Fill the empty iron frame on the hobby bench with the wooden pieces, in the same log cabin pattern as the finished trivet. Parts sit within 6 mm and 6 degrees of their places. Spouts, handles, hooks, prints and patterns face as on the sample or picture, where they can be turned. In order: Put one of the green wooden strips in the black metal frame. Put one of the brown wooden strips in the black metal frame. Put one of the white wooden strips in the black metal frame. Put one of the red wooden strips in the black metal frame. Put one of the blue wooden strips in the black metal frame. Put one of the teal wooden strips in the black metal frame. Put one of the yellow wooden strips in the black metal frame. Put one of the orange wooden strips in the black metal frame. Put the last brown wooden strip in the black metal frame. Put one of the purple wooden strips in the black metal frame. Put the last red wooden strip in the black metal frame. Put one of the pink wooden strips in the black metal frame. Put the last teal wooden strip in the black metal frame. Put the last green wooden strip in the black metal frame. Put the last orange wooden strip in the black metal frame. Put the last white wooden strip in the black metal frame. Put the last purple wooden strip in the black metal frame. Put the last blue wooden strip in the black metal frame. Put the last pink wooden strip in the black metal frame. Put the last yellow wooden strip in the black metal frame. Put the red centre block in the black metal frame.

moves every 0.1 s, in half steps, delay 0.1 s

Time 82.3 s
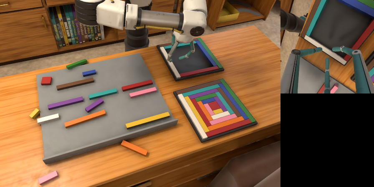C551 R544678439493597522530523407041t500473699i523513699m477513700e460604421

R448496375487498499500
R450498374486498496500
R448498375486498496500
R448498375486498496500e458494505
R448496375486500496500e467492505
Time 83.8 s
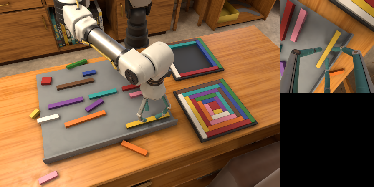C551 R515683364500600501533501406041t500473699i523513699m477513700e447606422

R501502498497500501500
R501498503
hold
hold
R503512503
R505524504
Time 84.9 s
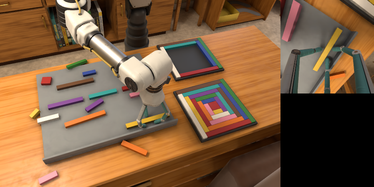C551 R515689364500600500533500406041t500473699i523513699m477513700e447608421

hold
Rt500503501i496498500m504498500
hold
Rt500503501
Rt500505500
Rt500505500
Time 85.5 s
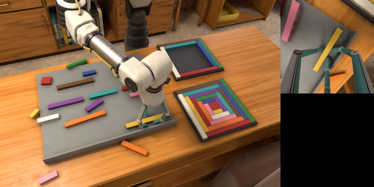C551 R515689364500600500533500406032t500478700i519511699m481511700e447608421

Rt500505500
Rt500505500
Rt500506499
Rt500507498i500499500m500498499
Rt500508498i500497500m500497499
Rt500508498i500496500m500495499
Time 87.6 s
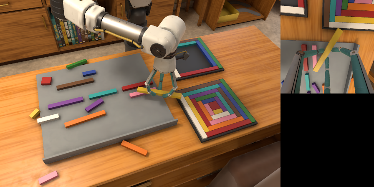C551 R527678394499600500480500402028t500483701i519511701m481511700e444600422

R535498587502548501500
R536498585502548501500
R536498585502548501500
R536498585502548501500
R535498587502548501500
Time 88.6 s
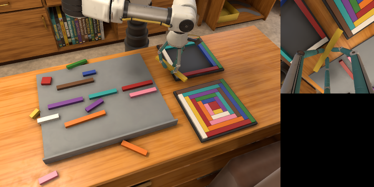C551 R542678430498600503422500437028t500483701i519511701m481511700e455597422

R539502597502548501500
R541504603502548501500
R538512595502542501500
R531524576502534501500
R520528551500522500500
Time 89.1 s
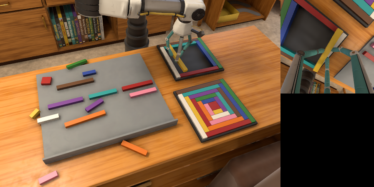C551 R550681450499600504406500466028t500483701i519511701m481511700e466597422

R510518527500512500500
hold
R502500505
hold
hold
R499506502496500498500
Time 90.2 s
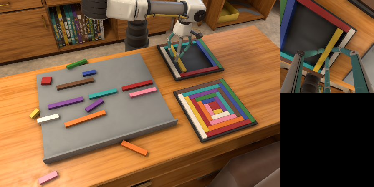C551 R551686451499600502405500470028t500483701i519511701m481511700e469599421

R503504497495500497500
R501506503493500497500e497492501
R499514506492500498500
R499518506
R500516504
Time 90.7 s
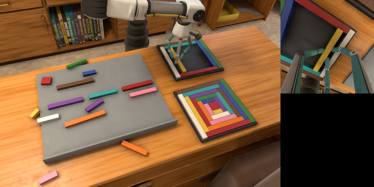C551 R551688451501600498405500470028t500483701i519511701m481511700e469598422

R500508504
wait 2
Rt500503499i500500499m500501500
Rt500499500i499500500m499500500
Ri501500500m499500500
Rt500499500i502500500m498500500
Rt500498500i503501500m497500500
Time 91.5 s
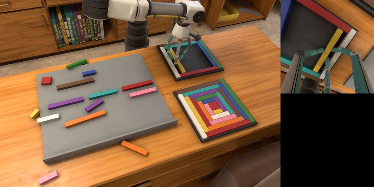C551 R551690451501600498405500470032t500481701i520512701m479512700e470599422

Rt500497500i503501500m497501500
Rt500496500i503501500m497502500
Rt500495499i500500499m499501500
Rt500498499i498499499m501499500
Rt500500499m503498500
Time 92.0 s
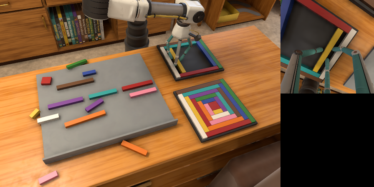C551 R551690451501600498405500470038t500475700i522513700m477513700e470599422

R504496502498500504500i498499500m503498500
R505494503496500514500t500501500
R509492504494500523500t500501500i499499500
R513490506491500533500m501500500
R513488506490500540500
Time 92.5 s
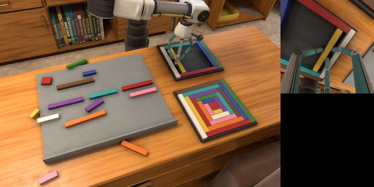C551 R551689451490599495405489470034t500477700i520512700m480512700e478597423

R513490506489500543500
R503492503492502536500
R491494500494502523500
R480496495
R475498493
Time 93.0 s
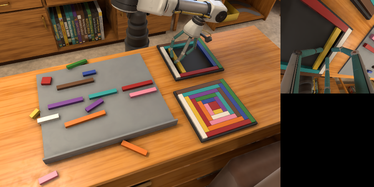C551 R550687451468594490410466472033t500477700i520511700m480512700e493595427

R477498494
R482498496
R489498499
hold
hold
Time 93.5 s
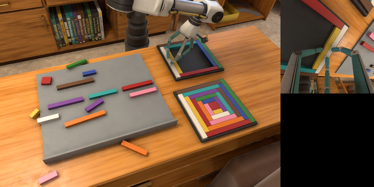C551 R546687450468594490410466472034t500476700i520511700m480512700e490594426

hold
R503498503t500500499i502501500m498501500
R505494503
R503474499500502500500t500500499i501501500
R492454490501506498500
R462448467502516496500
R433456440501526494500t500500501
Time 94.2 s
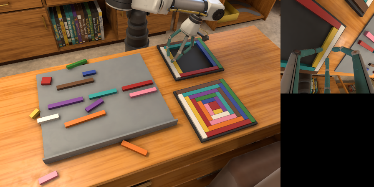C551 R543681447469595492408468477037t500475699i522513700m478513700e486592426

R410470419502536492500e369486479
R400482412502540490500
R398490411501542489500
R398492411500544491500
R399494414500546491500
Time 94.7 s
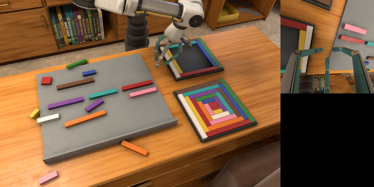C551 R525678430474597500403474501037t500475700i522513700m478513700e457590423

R401496414498546490500
R403498415498546490500e378512521
R404498418495546491500e392510525
R405496419495546491500e399510528
R405498419495544491500e404514531
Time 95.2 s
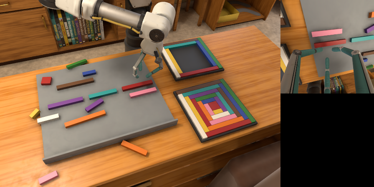C551 R503678411483598507409482537037t500475700i522513700m478513700e431592427

R405498419495544491500e410514533
R405498419495546491500
R405496419493546492500
R404496418493546492500
R402496417492544494500
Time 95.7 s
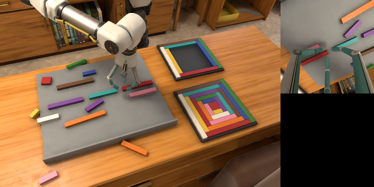C551 R485678395492599507423489563037t500475700i522513700m478513700e414595434

R400498416492544494500
R398500415492544494500
R396502415490544493500e463508523
R398506415489542495500e468510521
R404512418491538496500e482512511
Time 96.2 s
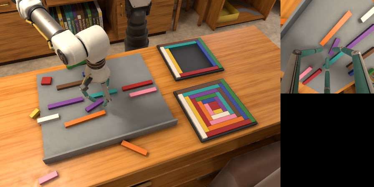C551 R462679374499600503449497586037t500475700i522513700m478513700e405598439

R424524436492530498500
R448534456494522499500
R472528478
R488514492
hold
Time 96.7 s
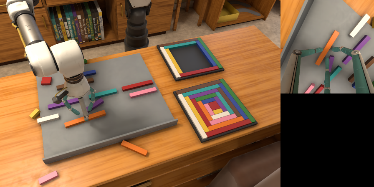C551 R453684366500600500460500591037t500475700i522513700m478513700e403601440

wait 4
R503496503
hold
R503496503
hold
hold
R501510503
R501522503
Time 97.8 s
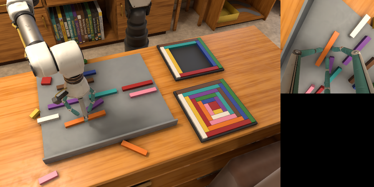C551 R453684366500600500459500591037t500475700i522513700m478513700e403601440

R501526503
R501520503
R503510503
hold
hold
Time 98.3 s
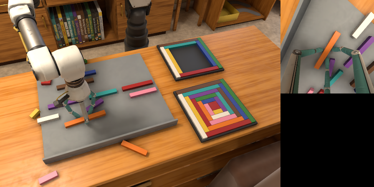C551 R453689366500600500459500591037t500475700i522513700m478513700e403602440

R501498503
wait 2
Rt500504501i498498500m502498500
hold
Rt500505500i498499500m502499500
Rt500506500
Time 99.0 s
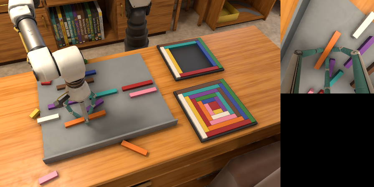C551 R453689366500600500459500591031t500480701i520511700m480511700e403602440

Rt500506499
Rt500507499
Rt500508498i499498499m501498499
Rt500509498i499496499m501496499
Rt500509497i499494498m501494498
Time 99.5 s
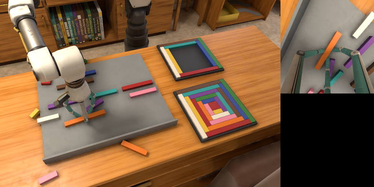C551 R453689366500600500459500591029t500484701i519513700m481513700e403602440

Rt500509497i499493498m502493498
Ri499492498m502492498
hold
hold
R505472504
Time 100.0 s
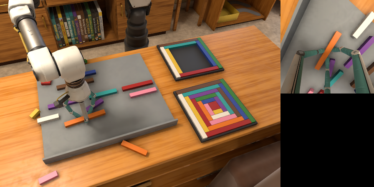C551 R453689366500600500459500591028t500484700i520512699m481512699e403602440

R515448511
R544436529500502500500
R575442552
R601458567501502498500
R613472574e522484486
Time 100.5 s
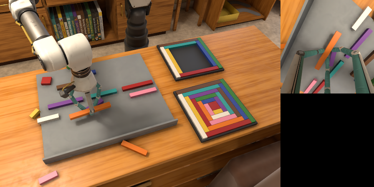C551 R466679374500600500460500592028t500484700i520512699m481512699e404599440

R617484576501504498500e528486482
R616490578e537484477
R616494578503504499500
R616496578
R618498579502504496500
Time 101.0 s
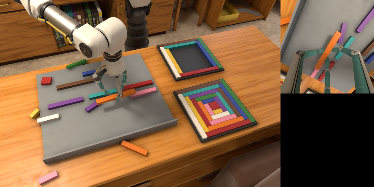C551 R487677388501600500462500593028t500484700i520512699m481512699e412596435

R618498579
R616498578501504498500e563492469
R616496578e572486469
R617496576501504498500e578486470
R618496579
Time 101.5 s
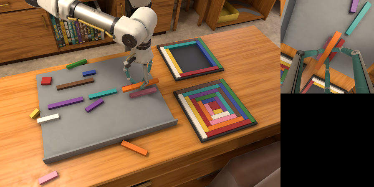C551 R514677406502600500465500594028t500484700i520512699m481512699e426593428

R616498578502504496500
R616498578
R616498578501504498500
R616498578501504498500e602490483
R618498579
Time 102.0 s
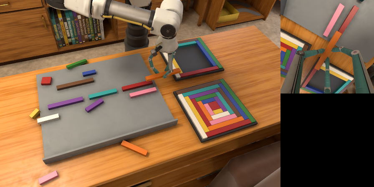C551 R539677422503600501468500595028t500484700i520512699m481512699e447591423

R616496578501502498500
R616498578501502498500
R617500576
R616502578500504496500
R613508574
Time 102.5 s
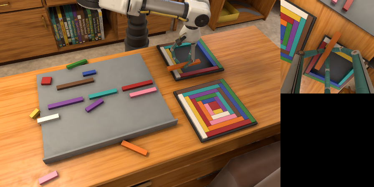C551 R561678436504600502469500595028t500484700i520512699m481512699e471590423

R590518562
R565526545
R535522525
hold
R505502504
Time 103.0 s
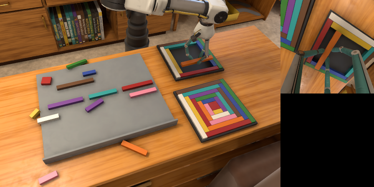C551 R574682444505600501470500595028t500484700i520512699m481512699e485593425

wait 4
R499500502
hold
hold
hold
R501510503
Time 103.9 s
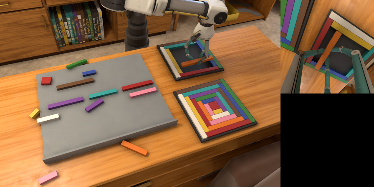C551 R574682444505600501470500595028t500484700i520512699m481512699e485593425

R501518503500502500500
R499522502
R499518502
R495510502
R493504501499500502500
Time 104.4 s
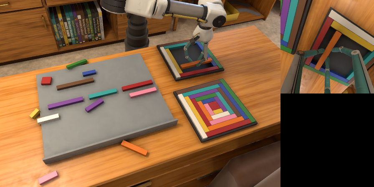C551 R573686444505600502471500596028t500484700i520512699m481512699e485595425

R496504500497500505500e512496503
R501506503498500510500e525494507
R505514504498500510500
R505518504
R503516503
